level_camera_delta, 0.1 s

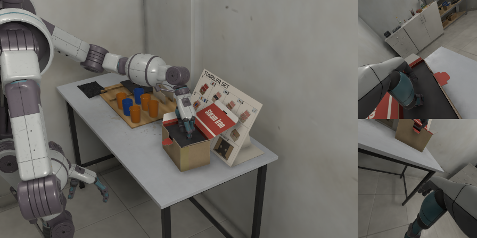R -389 1238 1442, 0 100 1, 100 0 -3, 119, tips 21 -14 152, 30 130 154, 6 130 155. L 15 1078 1659, 0 100 0, -42 0 91, 23, tips 22 -29 153, 23 -88 154, 9 -56 78. Base. Camera 1926, -1 52 86, 100 1 0

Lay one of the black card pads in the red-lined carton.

R500500500t500500500i500500500m500500500 L500533500500500500485t502485497i502513497m500500500 B500500500
